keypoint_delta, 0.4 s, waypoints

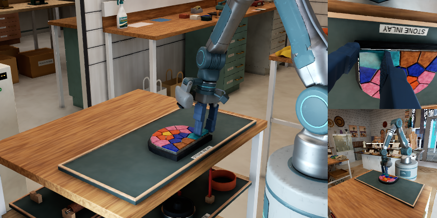R 116 578 1311, -14 98 -11, -75 -18 -64, 42. Base. Camera 1516, 0 35 93, 100 1 0

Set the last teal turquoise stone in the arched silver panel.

R501504501490498492506501507 B500500500
